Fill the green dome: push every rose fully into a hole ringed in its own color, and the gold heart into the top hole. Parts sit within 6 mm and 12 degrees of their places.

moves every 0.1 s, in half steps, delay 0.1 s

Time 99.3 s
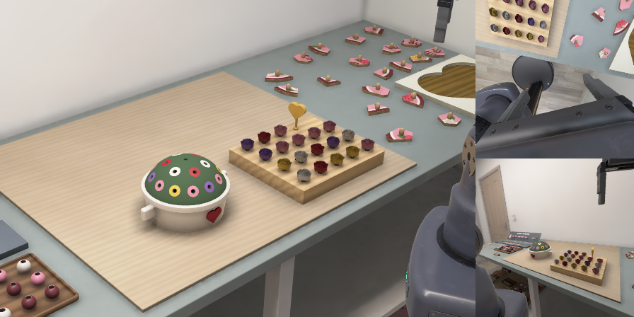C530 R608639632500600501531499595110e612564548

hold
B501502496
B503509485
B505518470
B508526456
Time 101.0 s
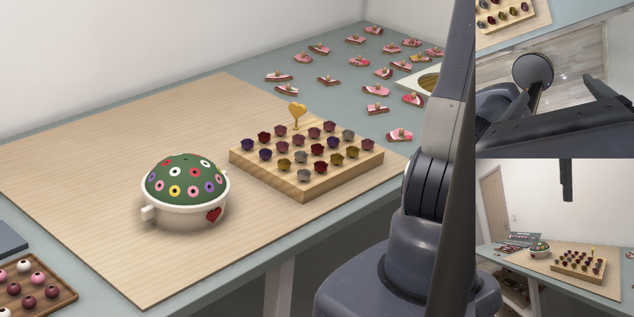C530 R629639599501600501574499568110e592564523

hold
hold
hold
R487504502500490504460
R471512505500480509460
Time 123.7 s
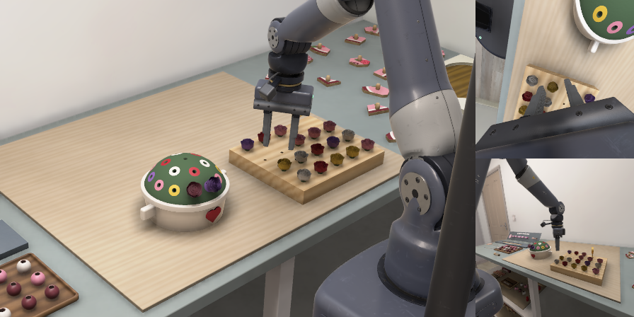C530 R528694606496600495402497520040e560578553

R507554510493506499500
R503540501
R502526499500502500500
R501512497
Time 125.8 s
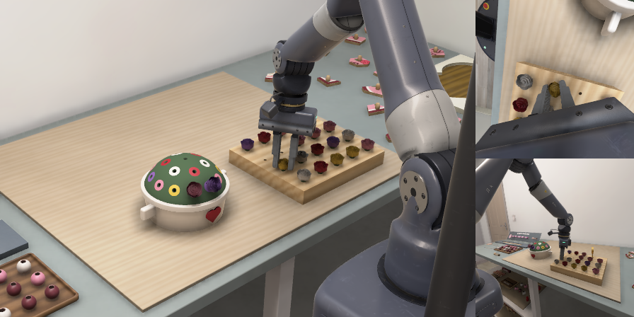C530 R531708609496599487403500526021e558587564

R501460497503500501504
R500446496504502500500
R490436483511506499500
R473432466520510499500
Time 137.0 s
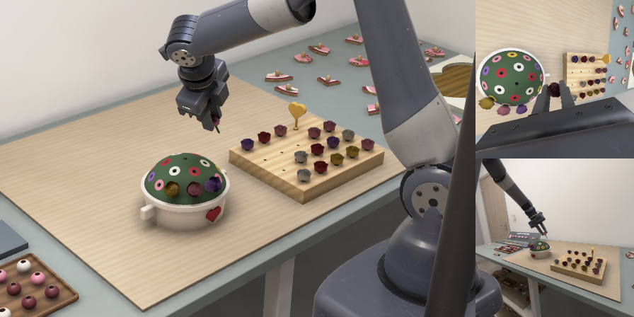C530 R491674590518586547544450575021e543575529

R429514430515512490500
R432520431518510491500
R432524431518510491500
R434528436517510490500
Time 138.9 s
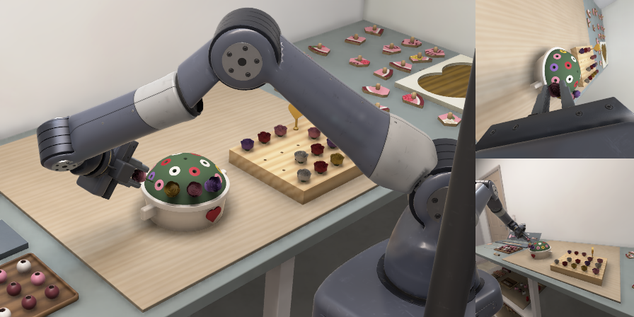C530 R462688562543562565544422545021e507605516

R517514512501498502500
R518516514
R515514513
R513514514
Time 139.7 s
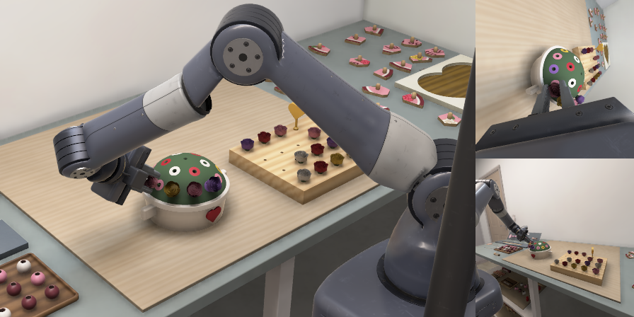C530 R467694567542562566545423545021e508604519

R511510510
R510506506
hold
hold
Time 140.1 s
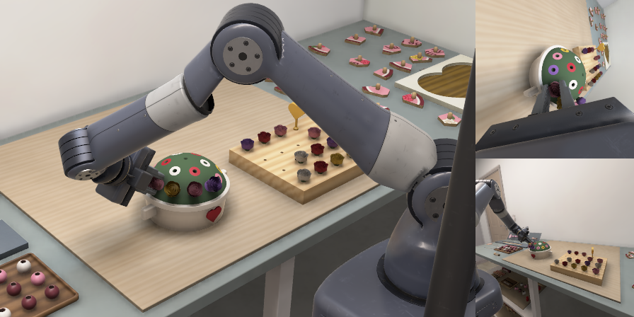C530 R468695569542562566545423545021e508604520

hold
R504500500500500500510
hold
R503498501
R499496498
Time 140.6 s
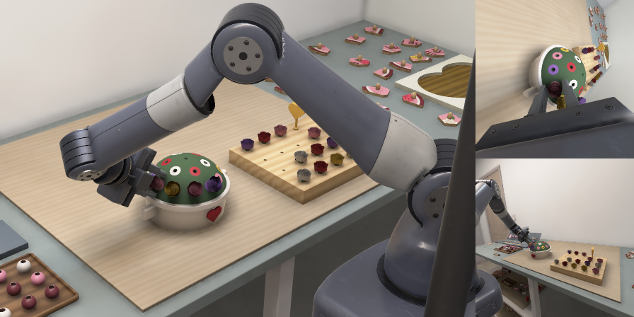C530 R468695569542562566544422545031e508604520

R493490490
R488480484
R481466478499504507500
R481456478500508513509
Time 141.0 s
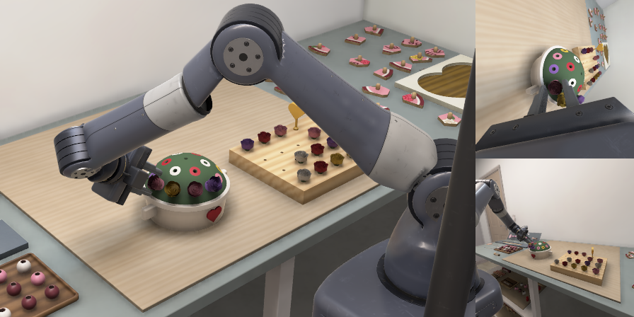C530 R466693566542563566545423545031e508604519

R494452496499512521500
R513450523499514525500
R536456552499516527500
R549466570499516527500
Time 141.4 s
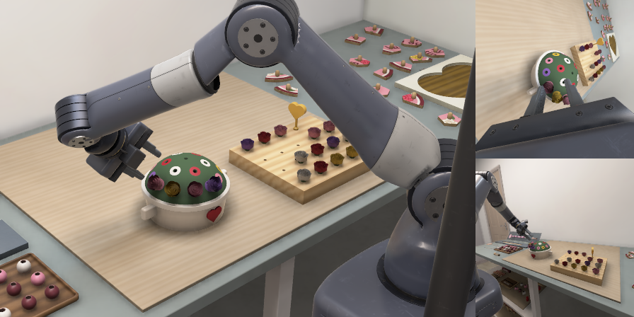C530 R466682568537569562561432540040e513597519

R556478580499514525500
R559486583499514525500
R562496584499516525500
R561504582499516527500
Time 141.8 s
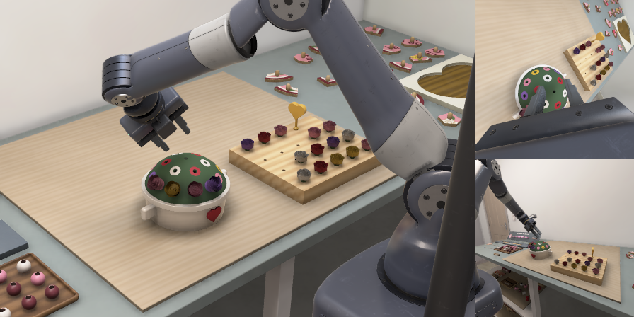C530 R478678585530576557577445533040e525586527

R561510582499516527500
R560514580499516525500
R558520581499514525500
R558526581499514527500
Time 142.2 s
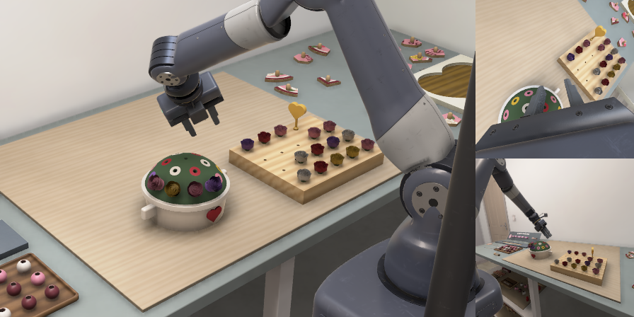C530 R489681600523581554588459524040e535582535

R558532576499516527500
R558536575499516527500
R555542574501516526500
R550548567500514524500
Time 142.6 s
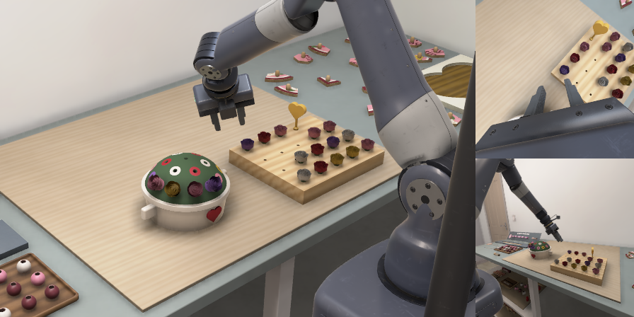C530 R502688618512585551597478514040e542581545

R543550557499514525500
R534550544499514525500
R520550524500510518500
R509546509500506509500
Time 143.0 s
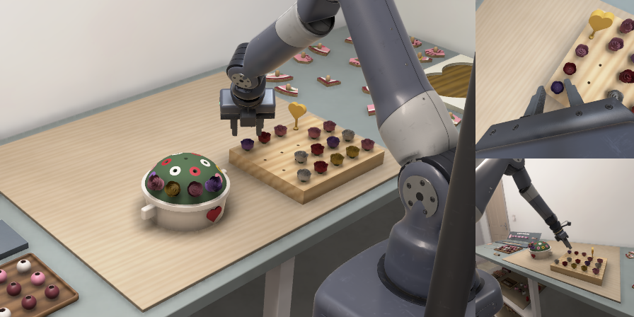C530 R511700631501587550600498502040e546586555

R503536501
R500522500
R501510497
hold
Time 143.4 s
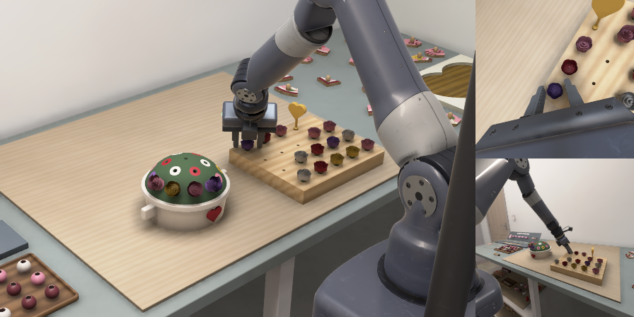C530 R512707632500587550600500500040e545590559

hold
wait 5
R499500498501500502476
hold
R502498499
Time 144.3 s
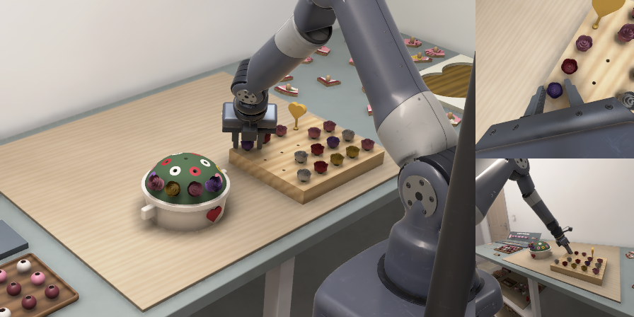C530 R512707631499587550600501500039e545590560

hold
hold
hold
R502490499
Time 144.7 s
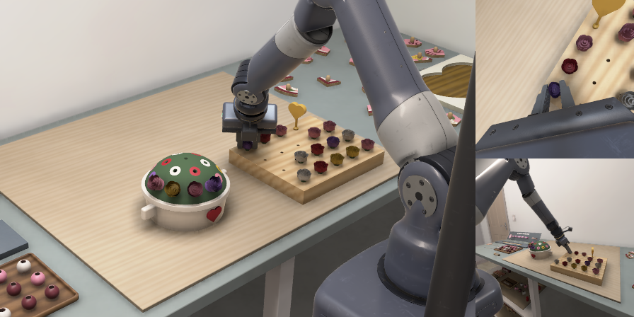C530 R512707631499586550600501500021e545590560

R502476499500500500494
R501458497501498497500
R498444496500498496500
R487436486499494489500
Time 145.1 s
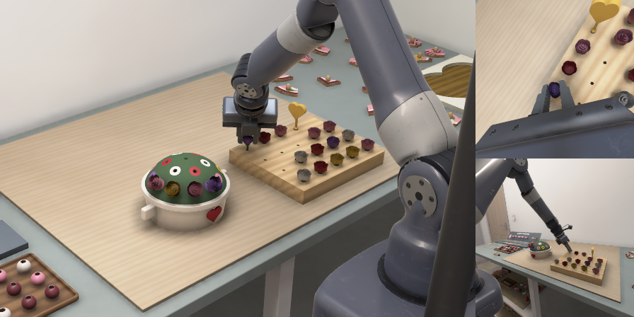C530 R512703631499586550600500501021e546587557

R468432471499490480500
R449434453501486473500
R437442441502484472500
R432452435502484472500
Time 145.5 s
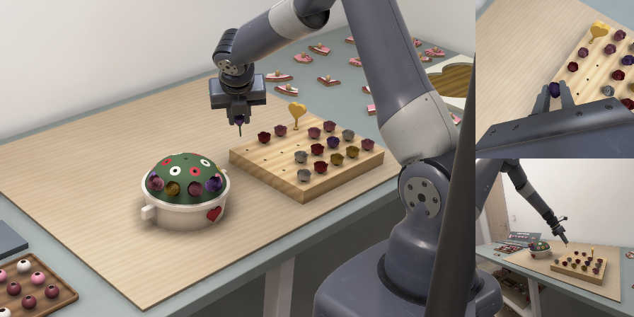C530 R505689626507586551599487508021e545582549

R432460431501486473500
R428468428500486471500
R427478426500484471500
R426486424501484473500
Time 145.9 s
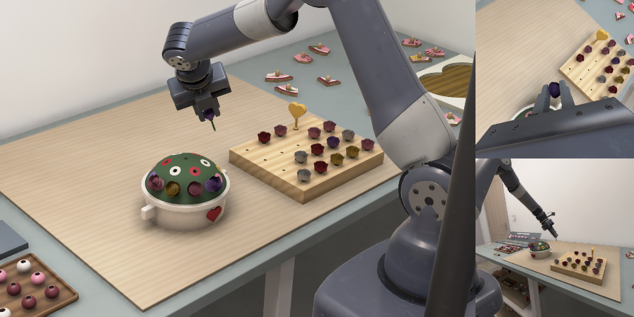C530 R489680611519583553592467519021e536583540

R426492424501486473500
R426500424501486473500
R429508425501484473500
R432516426501484473500
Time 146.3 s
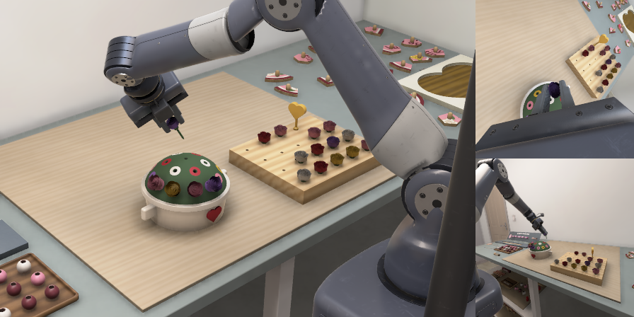C530 R472678595530578555581448528021e523591533

R433524428501484473500
R444528438501484473500
R459530451501484473500
R477526466500488478500
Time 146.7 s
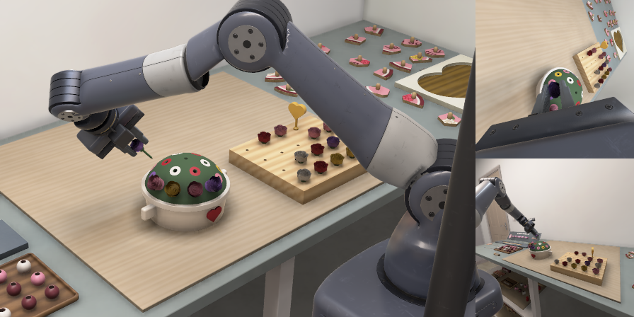C530 R457683579539570560564433537021e509604526

R492520484501492484500
R502510495500494491500
hold
hold
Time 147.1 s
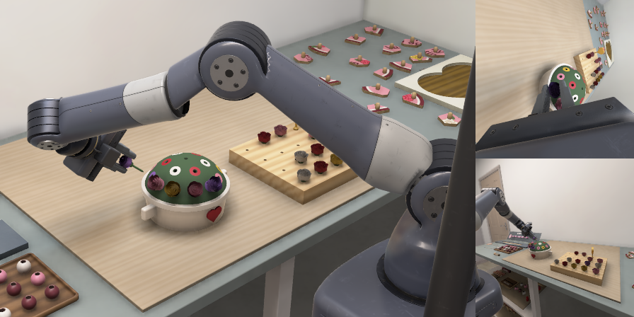C530 R454688575543565563552425541021e504612523

R503498501
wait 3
R503498501
hold
hold
R513506505499502498500
R523514507497504499500
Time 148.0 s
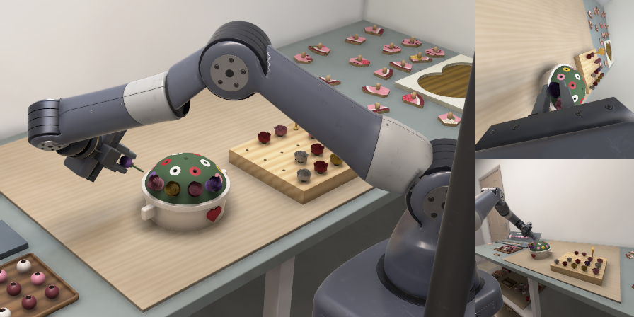C530 R454688575543565563552425541021e504612523

R525516506
R520512506
R520514506
R520514506
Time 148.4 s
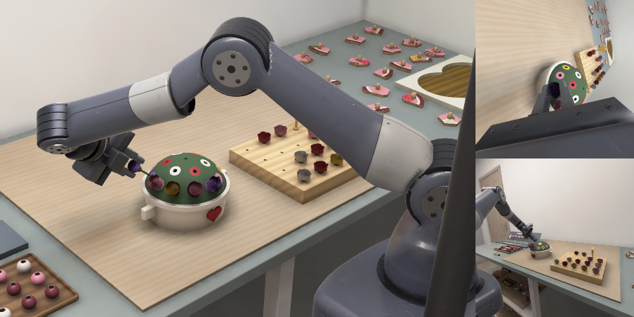C530 R458691576544565561552426541021e505611525

R522514505
R522514505
R520512504
R515510504
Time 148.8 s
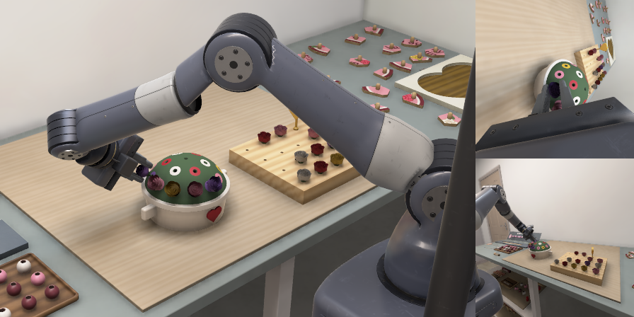C530 R462694577544565562552426541021e506610525

hold
hold
R504502500500500500510
R504500500
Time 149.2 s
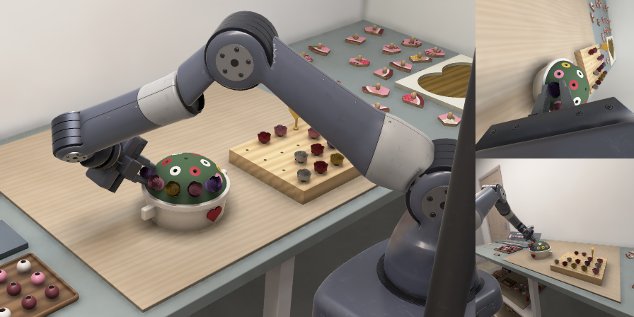C530 R463695578544565562552426541021e506609526

R503498501
R499494498
R491488495
R480478494501500502500
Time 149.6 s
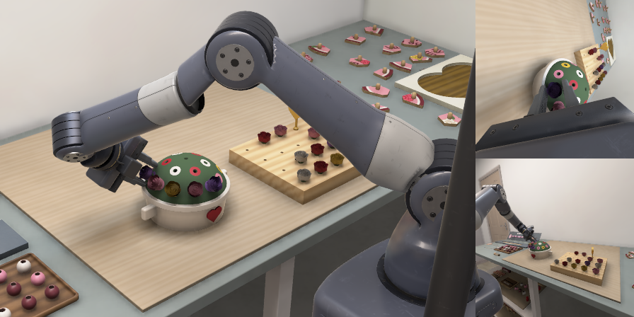C530 R463695577544565562552425541031e506609526

R471466494501504506500
R473456499503510512509
R496452520506514517500
R522452542506514522500
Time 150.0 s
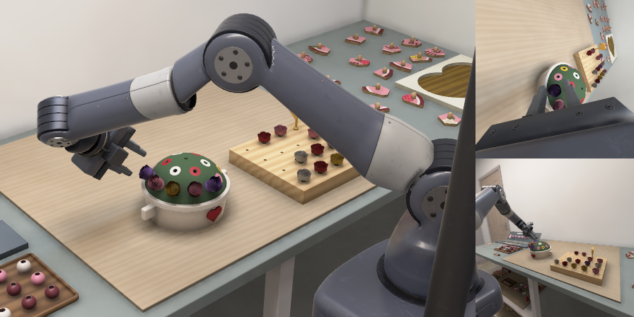C530 R457688577543567561559428537039e506610525

R549458561504516522500
R567466570504516522500
R574478576506516522500
R576486577507516523500
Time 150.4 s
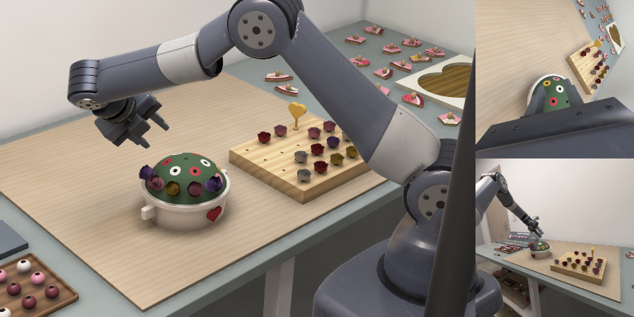C530 R468680591539571559574438527040e515599530

R577494574507516523500
R579496573506518522500
R579502573506518522500
R579508573506516522500
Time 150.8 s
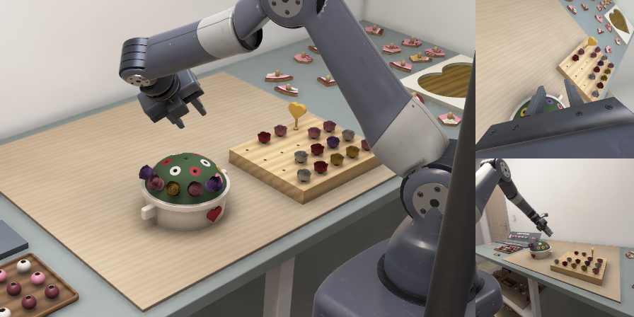C530 R485679607534574557586450514040e526589538

R581512572504516522500
R579516573505516524500
R578520571507516523500
R577524570506516522500
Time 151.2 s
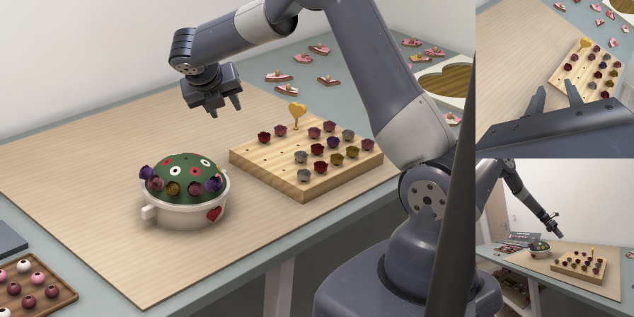C530 R500681621529577557593464503040e537585545

R576528568506516522500
R576534568506516522500
R574540567506516522500
R569544562507516523500
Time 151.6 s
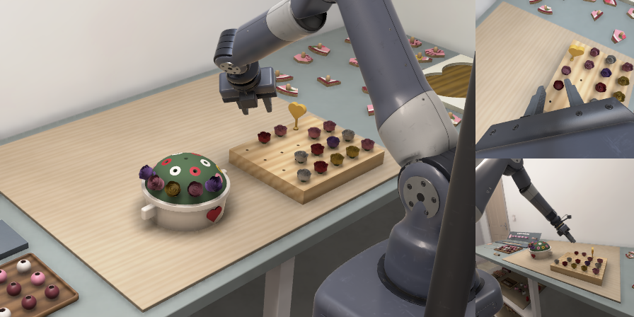C530 R517688636523579557597480490040e545585554

R561546553507516523500
R548546541506516522500
R530548526505512515500
R514546511503506507500
